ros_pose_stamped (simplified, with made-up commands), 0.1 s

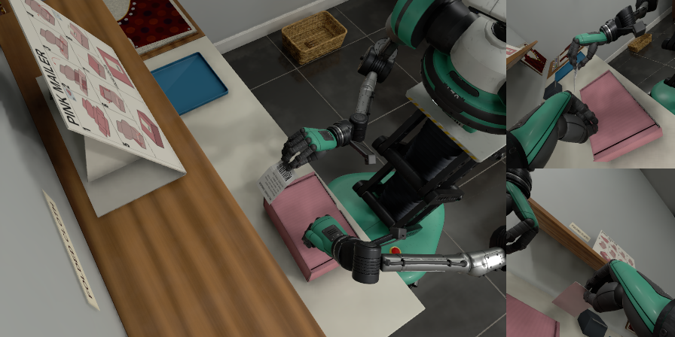R 508 -108 976, 87 -6 -49, 49 -3 87, 0, tips 16 41 124, 21 53 125, 4 53 125, -12 48 121, -28 50 109. L 546 92 943, -3 -7 -100, 7 100 -7, 0, tips 15 -40 124, 21 -52 126, 4 -51 125, -13 -51 122, -27 -53 109. Base. Camera 893 297 1884, -28 -43 -86, -84 54 1
right_pose: {position: {x: 0.5083, y: -0.1085, z: 0.9764}, orientation: {x: 0.631, y: 0.590, z: 0.342, w: 0.371}}
right_gripper: {position: 0.0000}
right_thumb: {thumb_x: 0.0155, thumb_y: 0.0414, thumb_z: 0.1236}
right_index: {index_x: 0.0212, index_y: 0.0530, index_z: 0.1250}
right_middle: {middle_x: 0.0037, middle_y: 0.0527, middle_z: 0.1248}
right_ring: {ring_x: -0.0120, ring_y: 0.0483, ring_z: 0.1211}
right_little: {little_x: -0.0277, little_y: 0.0503, little_z: 0.1092}
left_pose: {position: {x: 0.5456, y: 0.0923, z: 0.9427}, orientation: {x: -0.035, y: -0.999, z: 0.035, w: 0.015}}
left_gripper: {position: 0.0000}
left_thumb: {thumb_x: 0.0151, thumb_y: -0.0404, thumb_z: 0.1243}
left_index: {index_x: 0.0213, index_y: -0.0515, index_z: 0.1257}
left_middle: {middle_x: 0.0038, middle_y: -0.0505, middle_z: 0.1253}
left_ring: {ring_x: -0.0127, ring_y: -0.0510, ring_z: 0.1218}
left_little: {little_x: -0.0272, little_y: -0.0530, little_z: 0.1095}
base: {forward: 0.0000, left: 0.0000, turn_left: 0.000}

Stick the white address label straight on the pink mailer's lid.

right_pose: {position: {x: 0.4787, y: -0.0522, z: 0.9686}, orientation: {x: 0.633, y: 0.588, z: 0.341, w: 0.370}}
right_gripper: {position: 0.0001}
right_thumb: {thumb_x: 0.0164, thumb_y: 0.0485, thumb_z: 0.1213}
right_index: {index_x: 0.0210, index_y: 0.0485, index_z: 0.1228}
right_middle: {middle_x: 0.0043, middle_y: 0.0504, middle_z: 0.1241}
right_ring: {ring_x: -0.0119, ring_y: 0.0489, ring_z: 0.1210}
right_little: {little_x: -0.0277, little_y: 0.0503, little_z: 0.1093}
left_pose: {position: {x: 0.5456, y: 0.0925, z: 0.9425}, orientation: {x: -0.034, y: -0.999, z: 0.035, w: 0.015}}
left_thumb: {thumb_x: 0.0152, thumb_y: -0.0422, thumb_z: 0.1239}
left_index: {index_x: 0.0210, index_y: -0.0491, index_z: 0.1250}
left_middle: {middle_x: 0.0037, middle_y: -0.0510, middle_z: 0.1253}
left_little: {little_x: -0.0272, little_y: -0.0529, little_z: 0.1087}
base: {forward: -0.0001, left: -0.0001, turn_left: 0.000}
